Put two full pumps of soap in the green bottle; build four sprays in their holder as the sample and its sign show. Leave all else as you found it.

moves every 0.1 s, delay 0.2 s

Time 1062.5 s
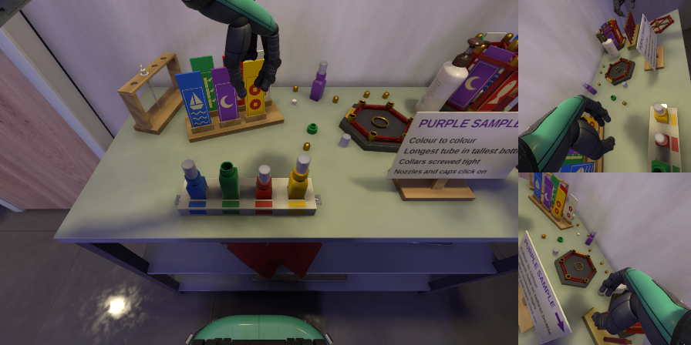C553 R627542342500600500451500587038t515520624i523573625m506573625r490540566l479539560e616538257 L489545334498600498429497430026t515474624i524433625m506433625r490459564l478461559e401529287 E500540

L458494534501484500500r500501501
L458495534501484500500
L458496534501485500500
L458497534501485500500
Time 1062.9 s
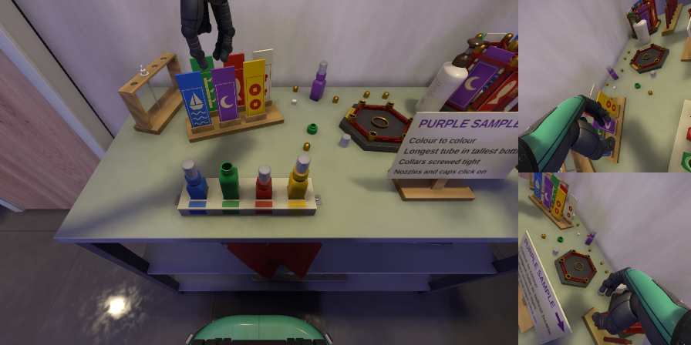C553 R627543342500600500451500587038t515520624i523573625m506573625r490540566l479539560e616538257 L472541349498600498448498415026t515474624i524433625m506433625r490460566l479461559e397528284 E500540

L458500533501484500500
L458503533501484500500
L458506534501484500500e501497501
L459511533501484501500e502497502
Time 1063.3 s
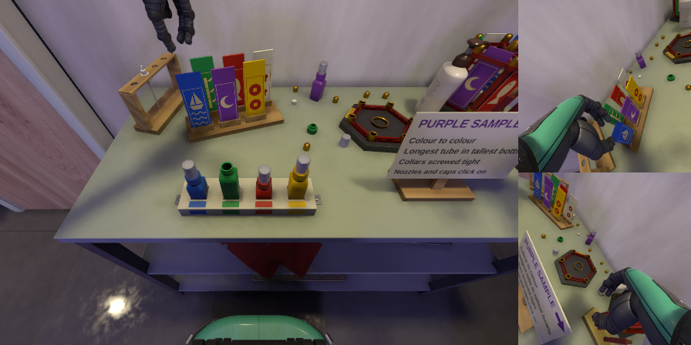C553 R627543342500600500451500587038t515520624i523573625m506573625r490540566l479539560e616538257 L454541364499600499469499405026t515474624i524433625m506433625r490460566l479461559e396527283 E500540

L460514532501484501500
L461517532501484500500
L462520532501484500500
L463522531501484501500
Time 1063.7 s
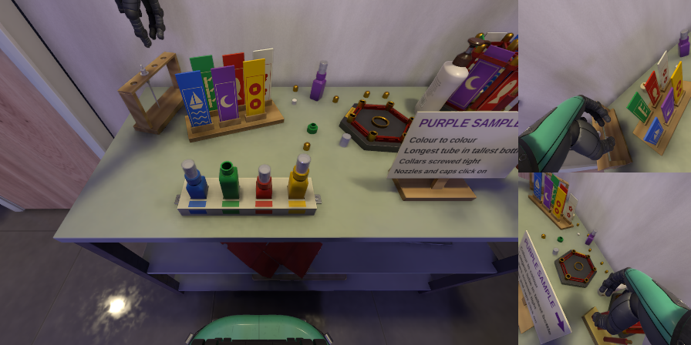C553 R627542341500600500451500587038t515520624i523573625m506573625r490540566l479539560e616538257 L438544376499600499489499401026t515474624i524433625m506433625r490460566l479461559e397527284 E500540

L467522527501486501500
L478522518501491500500
L489519510501495500500
L496511504
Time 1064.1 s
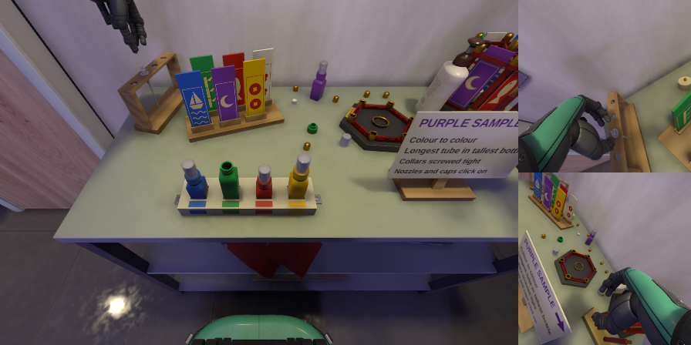C553 R627542341500600500451500587038t515520624i523573625m506573625r490540566l479539560e616538257 L421554390499600499514499401026t515474624i524433625m506433625r490460566l479461559e402529287 E500540

hold
L501500499
hold
L500502499t500497500i500502500m500502500
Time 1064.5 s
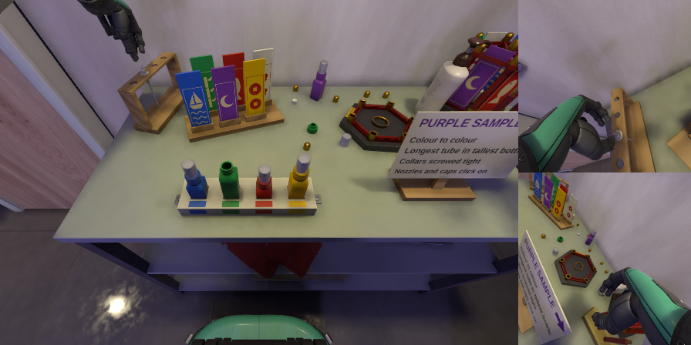C553 R627542341500600500451500587038t515520624i523573625m506573625r490540566l479539560e616538257 L419558392499600500516500401026t515474624i524433625m506433625r490460566l479461559e402530288 E500540

L499510499i499501500m500501500
L499516500t500501500i499500500
L499517500t500499500i499500500m500501500
L499515500t501494499i500503499m500503499r500500499l500500499
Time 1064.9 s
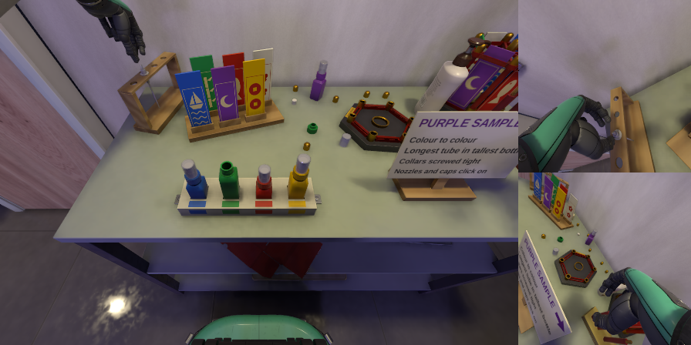C553 R627542341500600500451500587038t515520624i523573625m506573625r490540566l479539560e616538257 L419561392499600500516500401023t515472624i524434625m506434625r490460566l479461559e402532287 E500540

L500514499t500498500i501501500m500501500r500499500l501500500e496503497
L501511499501500499500t500497500i500502500m500502500r500500499
L500506500t500503501i500498501m500499501r500500501l500500501
Li500500501
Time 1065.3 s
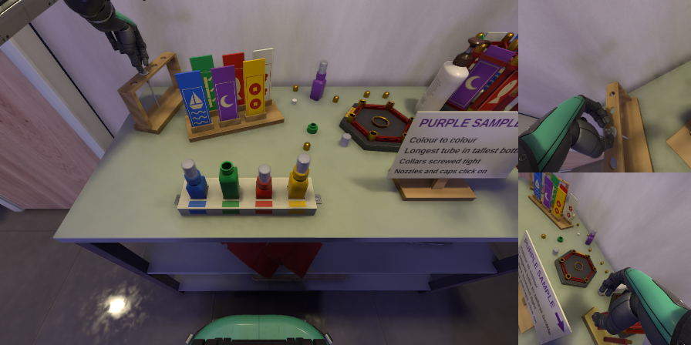C553 R627542341500600500451500587038t515520624i523573625m506573625r490540566l479539560e616538257 L419568391499600500516500401019t515469624i524435625m506436625r490460566l479461559e400534286 E500540

Lt500502500
Lt500501500
Lt500496500i500505500m500504500
L499499499i500507499m500505500
Lt500495500i500507499m500505500
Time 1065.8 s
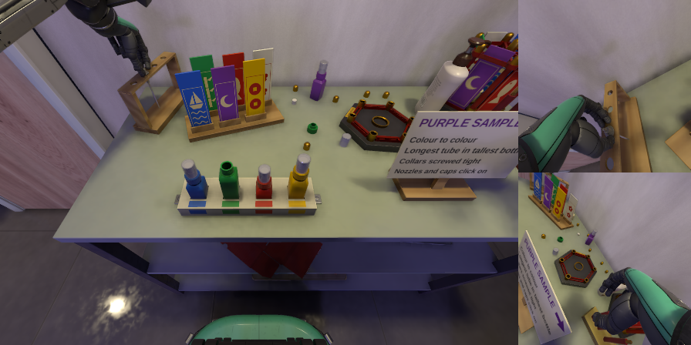C553 R627542341500600500451500587038t515520624i523573625m506573625r490540566l479539560e616538257 L419569392500600501516501401021t515471624i524435626m506435625r490460566l478461560e400534286 E500540

Lt500496500i500506500m500506500
Lt500496500i500505500m500505500
Lt500501500i500505500m500501500
Lt500498500i500502500m500502499
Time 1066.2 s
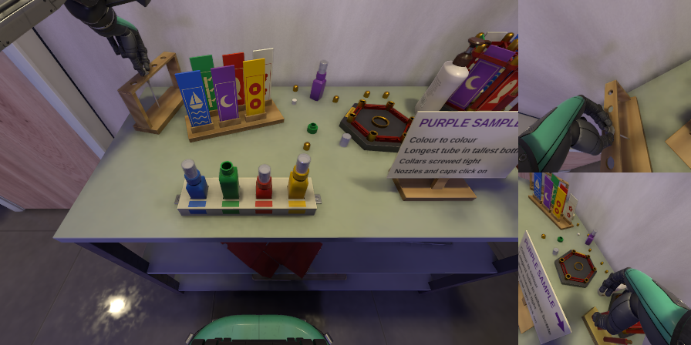C553 R627542341500600500451500587038t515520624i523573625m506573625r490540566l479539560e616538257 L419568391500600501516501401010t515467624i524443625m506440626r490460566l478461560e400534286 E500540

Lt500493498i499502499m500504498r500500499l501500499
Lt501491498i499502499m500505498r500500497l501500497
Lt501490498i499504499m500506498
Lt501491498i499504499r500500497
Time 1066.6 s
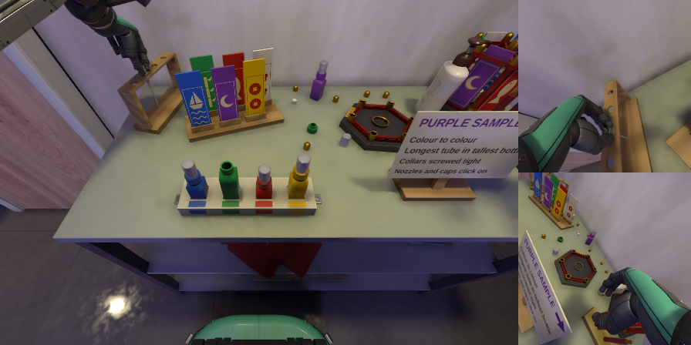C553 R627542341500600500451500587038t515520624i523573625m506573625r490540566l479539560e616538257 L419568392500600501516501401008t515466625i524445626m506442626r490460566l479461560e400534286 E500540

Lr500500497l500500498
Lr500500497l500500498
hold
Lr500500497l500499498
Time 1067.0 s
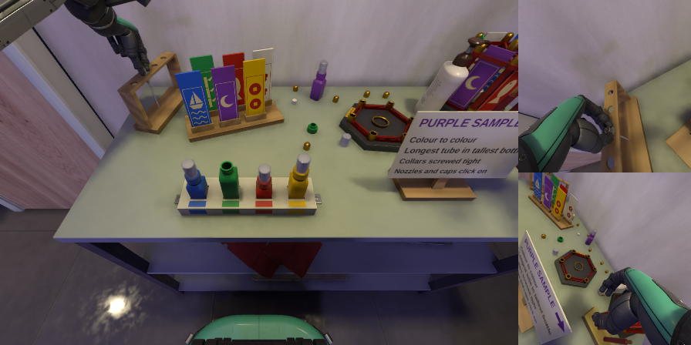C553 R627542341500600500451500587038t515520624i523573625m506573625r490540566l479539560e616538257 L419568392500600501516501401007t515465625i524445626m507442626r490460562l479461556e400534286 E500540

hold
hold
L500489500r500499499l500499498
L500477500
L500469500
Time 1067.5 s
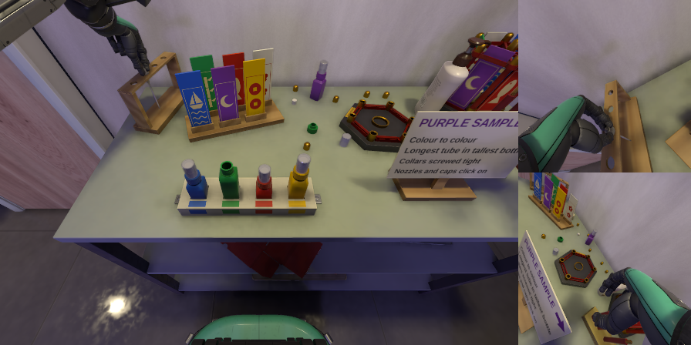C553 R627542341500600500451500587038t515520624i523573625m506573625r490540566l479539560e616538257 L419567391500600500516500401007t515465625i524445626m507442627r490460559l478459553e400533286 E500540

L500468499i499505498r500499499
L500468499
L500469500
L500469500
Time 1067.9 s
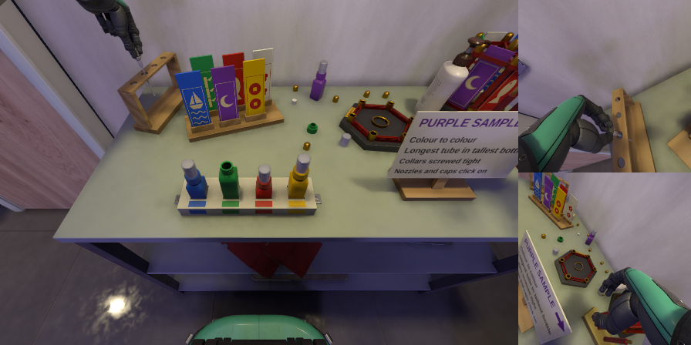C553 R627542341500600500451500587038t515520624i523573625m506573625r490540566l479539560e616538257 L419554392500600501516501401005t515465625i524445626m507444625r490459558l478459552e402528288 E500540

L500469500
L500465500500501501500
L502463497500503501500t503492497m499502498r499499500
L511470487500508500500e497487496
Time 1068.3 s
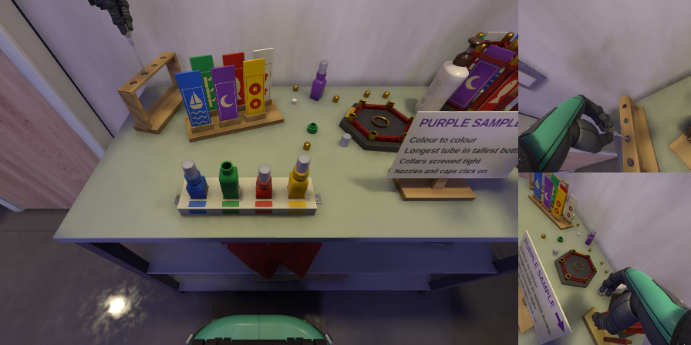C553 R627542341500600500451500587038t515520624i523573625m506573625r490540566l479539560e616538257 L419542392500600500516500401005t515465625i524445626m507444625r490458558l478459552e405523289 E500540

L520482475500514500500e480498488
L525493467500517500500
L528499463499518500500t502491498i499506498m500502500r500500499
L529502462499519500500t502490497i498507497l500500499
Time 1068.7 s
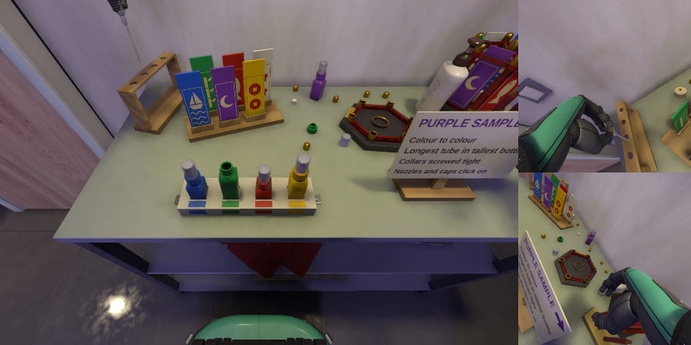C553 R627542341500600500451500587038t515520624i523573625m506573625r490540566l479539560e616538257 L426531383499600501498501400005t515464624i524445626m506444624r490458558l478459552e401520286 E500540

L530503463499519500500r500499498
L530503462499518500500m500503499
L530502462499518499500
L530503462499519499500l500499500e489505491
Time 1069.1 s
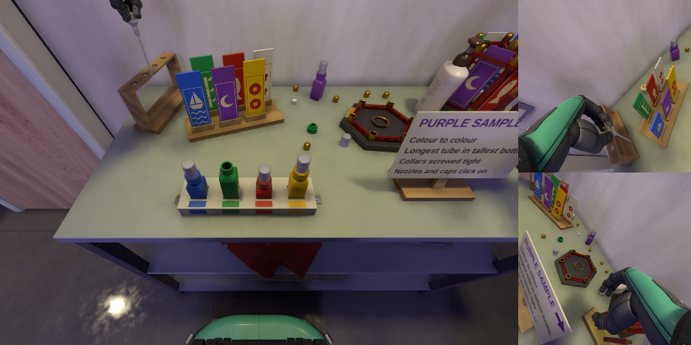C553 R627542341500600500451500587038t515520624i523573625m506573625r490540566l479539560e616538257 L438532367499600501472500404004t515464624i524444626m506444625r490457556l478459551e393524280 E500540

L530503462499519499500e490504491
L530503463499518500500e492504492
L530503463499519500500
L530503462499519499500
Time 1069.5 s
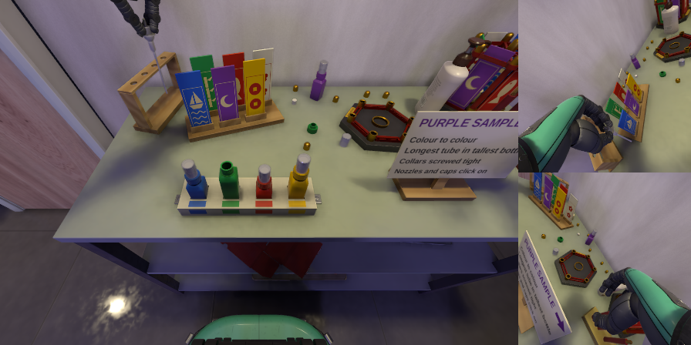C553 R627542342500600500451500587038t515520624i523573625m506573625r490540566l479539560e616538257 L451533351499600501447500415004t515464624i524444626m506445625r490457556l478458551e389527277 E500540

L530503462499518499500
L530502463499518500500
L530503462499519500500
L530503462499519500500
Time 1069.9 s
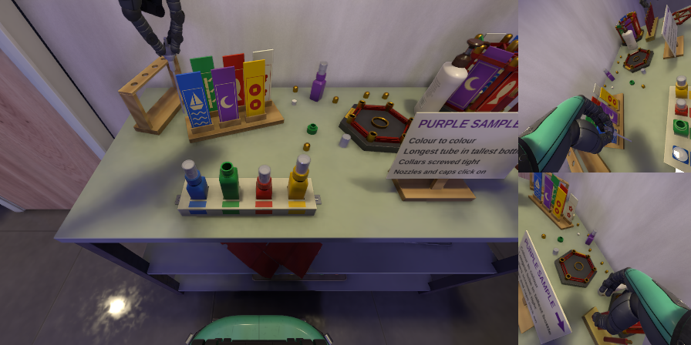C553 R627543342500600500451500587038t515520624i523573625m506573625r490540566l479539560e616538257 L463534335499600500426500432004t515464624i524444626m506445625r490457556l478458551e388529276 E500540

L530503463499518499500
L530502464499518499500t501492498m500501500e506500506
L527503466499517500500t501491497
L519508475500512500500i498508497m500502499
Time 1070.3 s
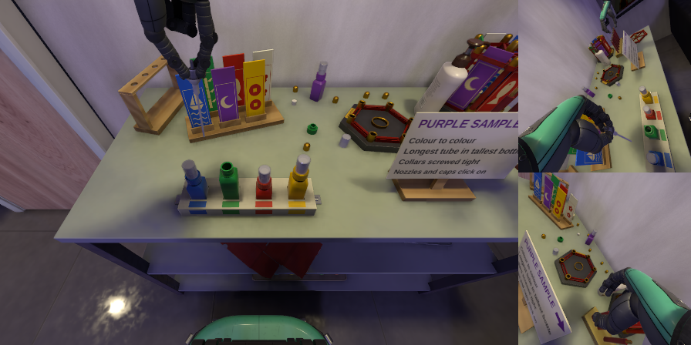C553 R627543342500600500451500587038t515520624i523573625m506573625r490540566l479539560e616538257 L476535319500600500411500455004t515464624i524444626m506445625r490457556l478458551e389530278 E500540

L511513486500507500500t502492497
L504510495t502493498i499507498m500501500
Ll501501500
L499501500t502493498i499506498r500500501l501501501
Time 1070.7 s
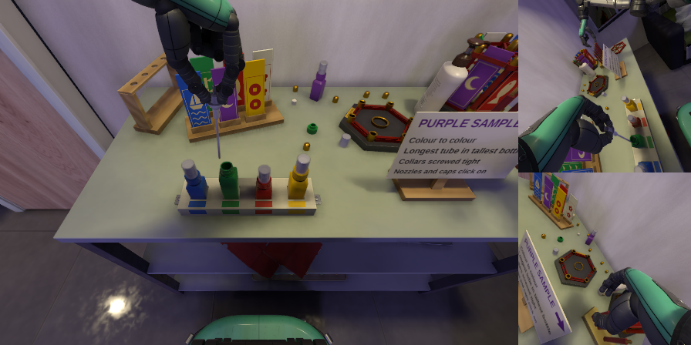C553 R627543342500600500451500587038t515520624i523573625m506573625r490540566l479539560e616538257 L482539312499600500406499466005t515464624i524445626m506444625r490457556l478458551e390531279 E500540

hold
L499500499500500499500
L498503498502500496500
L496506497505500493500
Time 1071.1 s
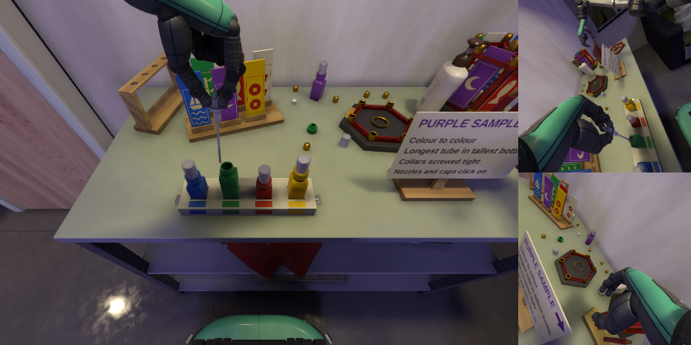C553 R627543342500600500451500587038t515520624i523573625m506573625r490540566l479539560e616538257 L481540312500600500406500466005t515464624i524445626m506444626r490457557l478459552e390532278 E500540

L496509497506500493500
L497511497504500495500
L499514498
L500519500
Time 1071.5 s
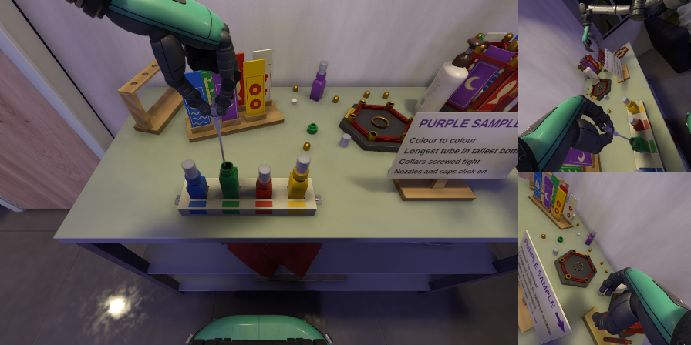C553 R627542342500600500451500587038t515520624i523573625m506573625r490540566l479539560e616538257 L481543311509599507406510467005t515464624i524445626m506444626r490457557l478459552e384536272 E500540

L500524500500500500500
L500527500
L500529499
L500529500
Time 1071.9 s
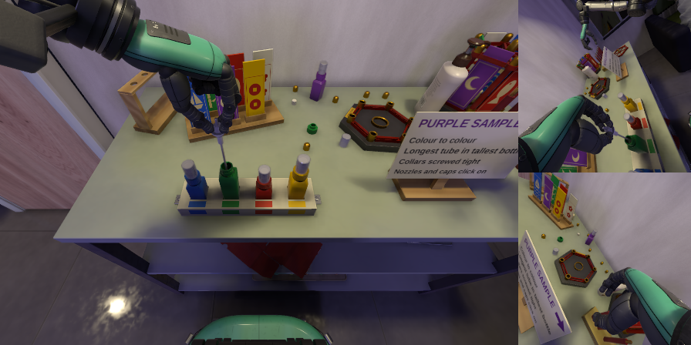C553 R627543342500600500451500587038t515520624i523573625m506573625r490540566l479539560e616538257 L480553311509599507406511467005t515464624i524445626m506444626r490457557l478459552e382539269 E500540

L500529500
L500528500e495505492
L500522499
L500514499
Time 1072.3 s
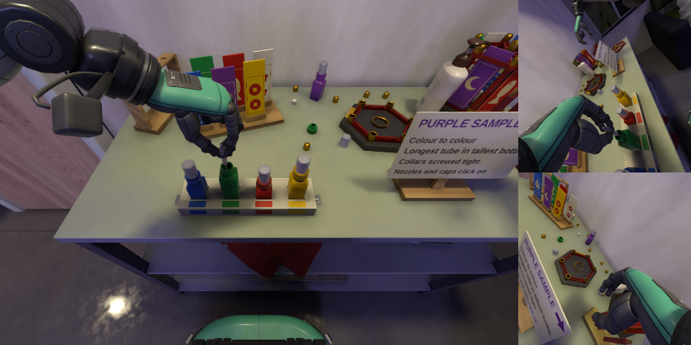C553 R627543342500600500451500587038t515520624i523573625m506573625r490540566l479539560e616538257 L481566311509599507406511467005t515464624i524445626m506444626r490457557l478459552e380543266 E500540

L500510500
L500508500
hold
L500501500
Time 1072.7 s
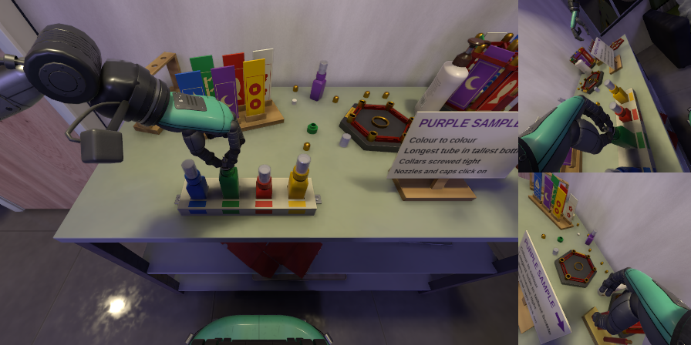C553 R627542342500600500451500587038t515520624i523573625m506573625r490540566l479539560e616538257 L481571311509599507406511467005t515464624i524445626m506444626r490457557l478459552e380544264 E500540

hold
hold
hold
hold
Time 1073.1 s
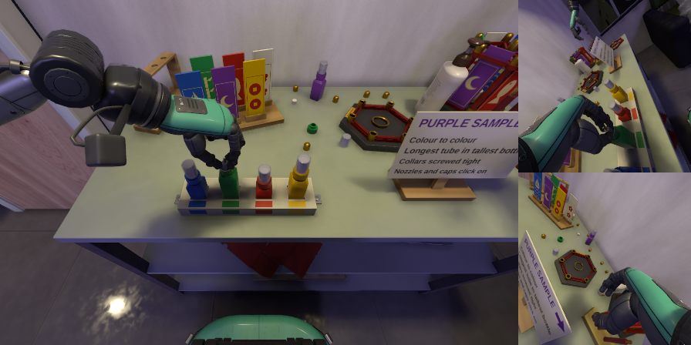C553 R627542342500600500451500587038t515520624i523573625m506573625r490540566l479539560e616538257 L481571311509599507406511467005t515464624i524445626m506444626r490457557l478459552e380544264 E500540

Lt503493498i498507497r500501500
hold
Lt501497499i499503499
L500499500t499500500i500500501m500499500r500499500
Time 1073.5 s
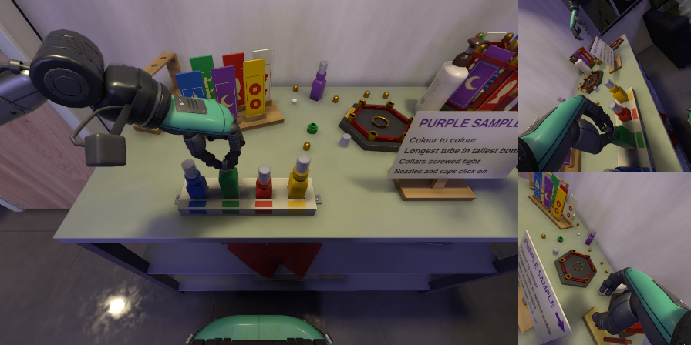C553 R627542342500600500451500587038t515520624i523573625m506573625r490540566l479539560e616538257 L481571311509599507406511467005t515464624i524445625m506444626r490458557l478459552e380544264 E500540

L500498500t500501500i500499500
Lt500502500i500498500m500498500
L500498499t500502500i500498499m500497500
L500498499t500503500i500496500m500496500
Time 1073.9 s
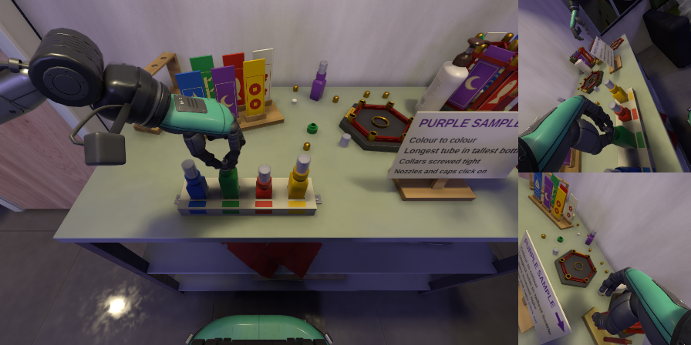C553 R627542341500600500451500587038t515520624i523573625m506573625r490540566l479539560e616538257 L481571311509599507406511467008t514466624i524443626m506443626r490457557l478459552e380544264 E500540

L499490500t500508500i500490500m500490500r500502503l500501502
L499478500t500513500i500485500m500486500r500501504l501503503
L504469503500498500500t501514500i500485500m500485500r500502506l501502505
L510465509499495501500t501509500r500501505
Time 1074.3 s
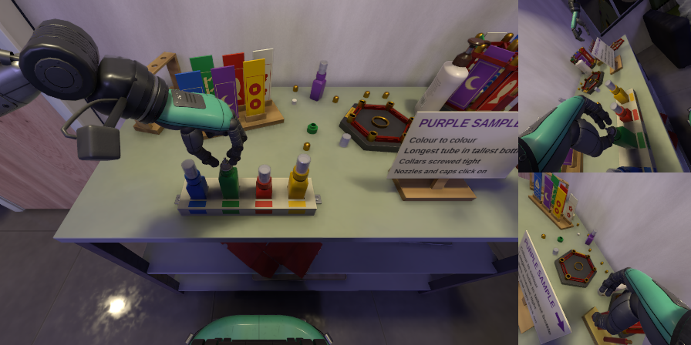C553 R627542341500600500451500587038t515520624i523573625m506573625r490540566l479539560e616538257 L480566311509599507406511467025t514473624i524434626m506434626r490458560l478460554e380543265 E500540

L520474521499492501500r500502503l500500503
L530490533499490501500t500501500r500500502l500500503
L536504539499488501500r500500502l500500502
L537510541499488501500e539497532
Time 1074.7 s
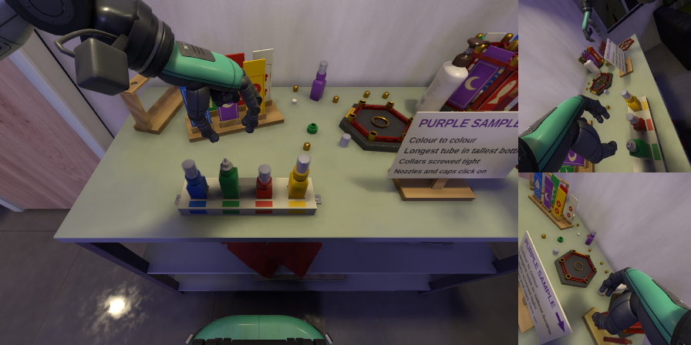C553 R627542342500600500451500587038t515520624i523573625m506573625r490540566l479539560e616538257 L488556319507600507410509457043t515482624i524424626m506424626r490460565l479461558e390540278 E500540

L537514540499488501500
L536517539499488501500
L535520538499488501500
L535521539500487501500
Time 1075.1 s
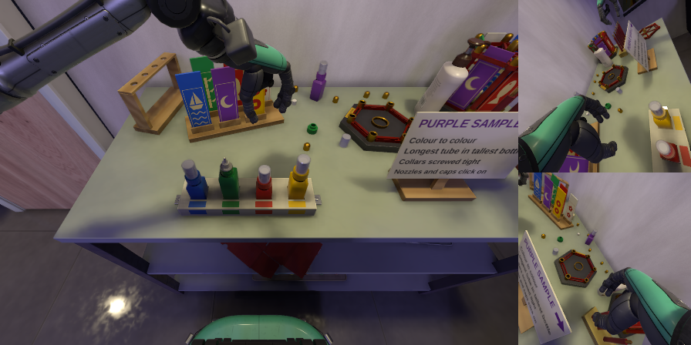C553 R627543342500600500451500587038t515520624i523573625m506573625r490540566l479539560e616538257 L504562336504600504419506441043t515482624i524424626m506424626r490460566l479461559e407540290 E500540

L535523539500487501500
L534525538499488500500
L533528536499488500500
L532530535500488501500
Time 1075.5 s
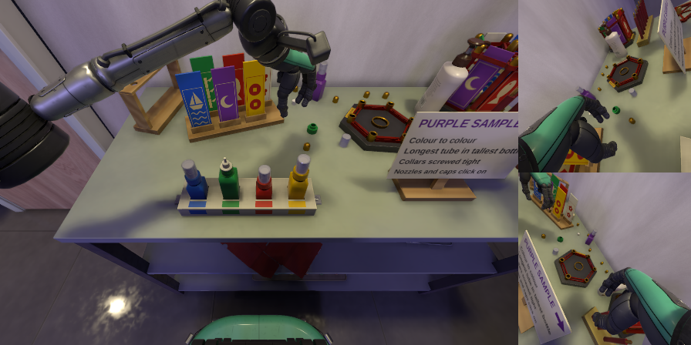C553 R627543342500600500451500587038t515520624i523573625m506573625r490540566l479539560e616538257 L519571352502600502431503428043t515482624i524424626m506424626r490460566l479461559e427541296 E500540

L531532535500488501500e551501501
L530533533499488500500e555495498
L523531526500490500500e547494495
L513527516501494500500e531497495
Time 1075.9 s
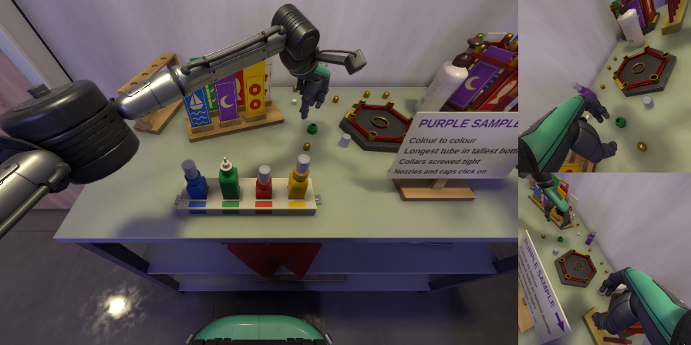C553 R627543342500600500451500587038t515520624i523573625m506573625r490540566l479539560e616538257 L532584367500600499445500417043t515482624i524424626m506424626r490460566l479461559e450541297 E500540

L505519508501497500500e515500497
hold
hold
hold
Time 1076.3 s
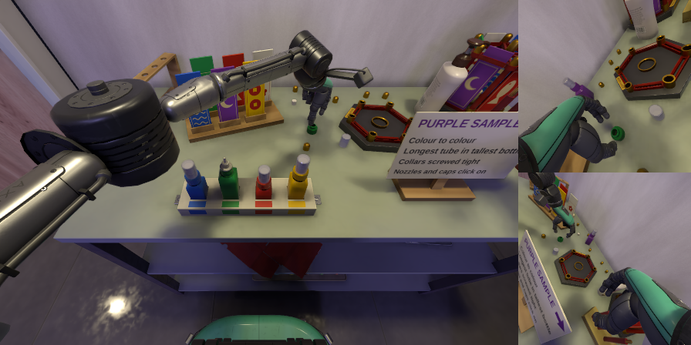C553 R627543342500600500451500587038t515520624i523573625m506573625r490540566l479539560e616538257 L536592371499600500450499414043t515482624i524424626m506424626r490460566l479461559e459540295 E500540

L500501500i500502499m501501499
L501508499t500498500m501502499
L501516499500500499500t500493499i499504499m500504499r500500498l500500499
L501518499t500499500i499500500m499500500r500501500l501500500
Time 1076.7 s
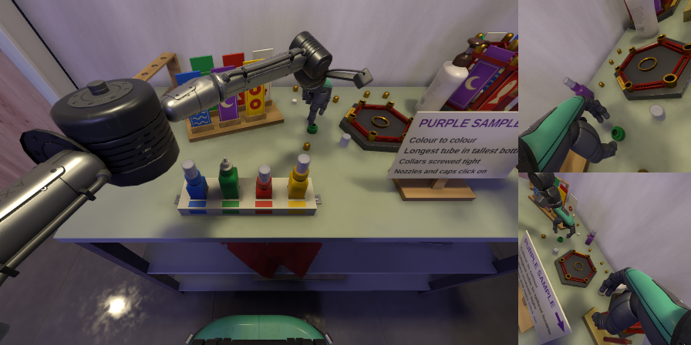C553 R627542342500600500451500587038t515520624i523573625m506573625r490540566l479539560e616538257 L536593371500600500450500414042t515482624i524426625m506425625r490460566l479461559e459540295 E500540

L500516500t500495499i500502500m500502500r500500499
L500513499t500501501i500500501m500500501r500500501l500500501
L500512499t500497500i500501500m500502500
Lt500502500i500499500m500500501
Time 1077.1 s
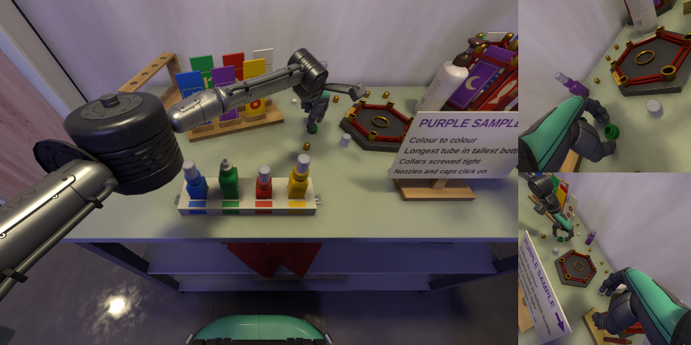C553 R627542341500600500451500587038t515520624i523573625m506573625r490540566l479539560e616538257 L536600371500600500450500413035t515478624i524428625m506427625r490460565l479461559e459544295 E500540

L500502500m501500500
Lt500502500m500499500
hold
Lt500498501i500502501m500503500
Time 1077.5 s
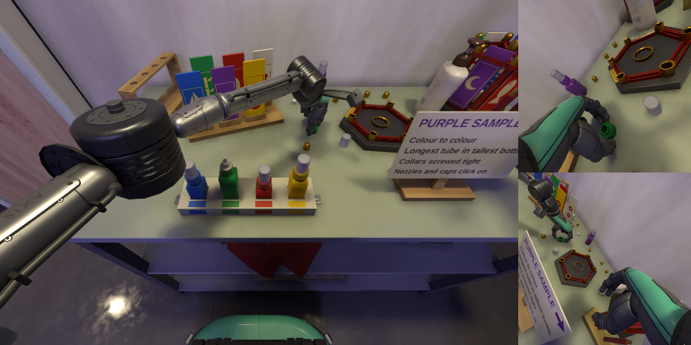C553 R627542342500600500451500587038t515520624i523573625m506573625r490540566l479539560e616538257 L536602371500600500450500414037t515479624i524427625m507427625r490460566l478461560e460545294 E500540

Lt500496500i500504500m500505500
Lt500495500i500505500m500505500
L499499499t500495500i500506500m500505500
Lt500496500i500505500m500505500
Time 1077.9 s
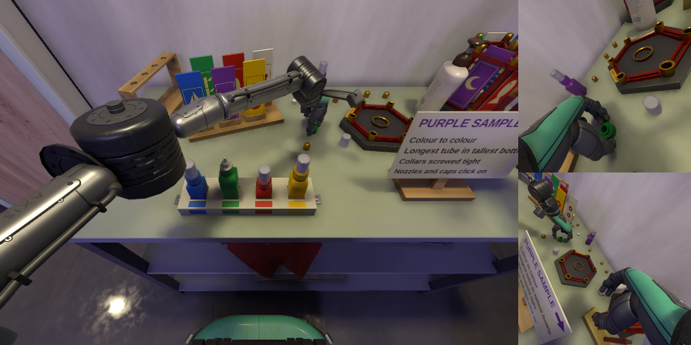C553 R627542342500600500451500587038t515520624i523573625m506573625r490540566l479539560e616538257 L536602371500600500450500414031t515476624i524430625m506431625r490460566l478461560e460545294 E500540

Lt500496500i500505500m500505500
Lt500501500i500506500m500506500
Lt500492498i500504499m500503498r500500499l501500499
Lt501482495i499507498m500506497r500500497l501500497
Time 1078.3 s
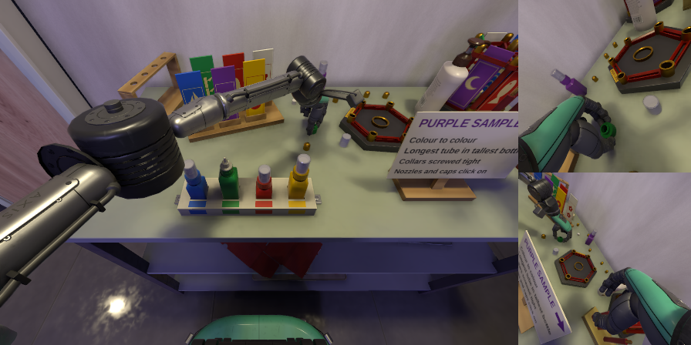C553 R627542342500600500451500587038t515520624i523573625m506573625r490540566l479539560e616538257 L536602371500600500450500413024t515474625i524435626m506435626r490460566l478461560e459545295 E500540

Lt502474492i498508497m499508496
L500500500i498509496r500500497l501500497
Li498512496m499511496r500500497l501499497
hold
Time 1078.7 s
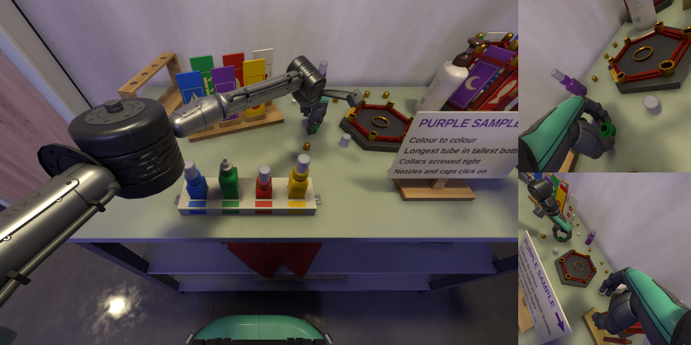C553 R627542341500600500451500587038t515520624i523573625m506573625r490540566l479539560e616538257 L536602371500600500450500414021t515471624i523435625m506435625r490460563l479461557e459545294 E500540

Lr500500497l500500498
Lr500500497l500500498
hold
hold
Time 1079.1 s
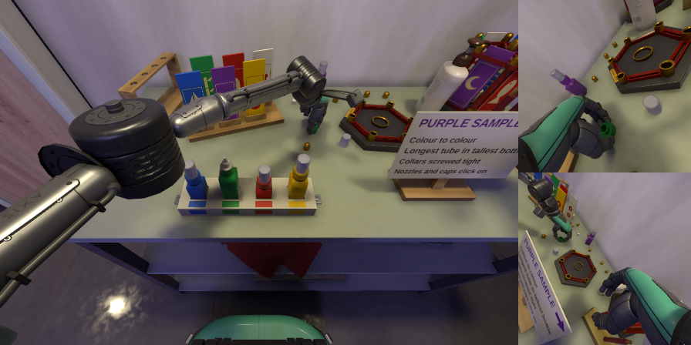C553 R627542342500600500451500587038t515520624i523573625m506573625r490540566l479539560e616538257 L536602371500600500450500414021t515471624i524436625m505436625r490460560l479461554e459545294 E500540

L499487499r500499498l500499498
L497475496
L488468487500497500500
L479468477500493500500r499499499l500499499e457483508
